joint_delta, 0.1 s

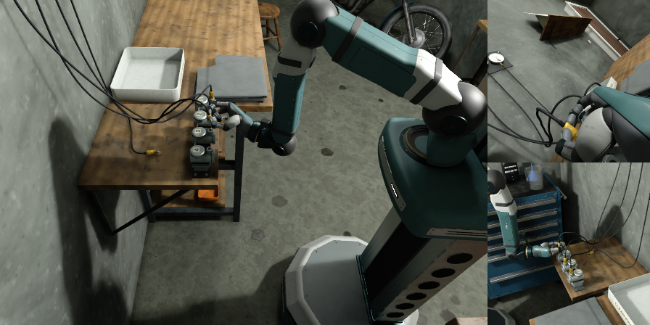R joints 22 65 119 -99 85, 604 -179 132, 97 26 3, 26 -96 13, 1, tips 19 35 106, 20 57 108, 7 46 62. Torso joints 700. Base. Camera 492 563 771, -1 -67 -74, -100 -4 4

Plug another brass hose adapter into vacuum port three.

R500541469469531499t501508495i501491494m500500499 B500500500
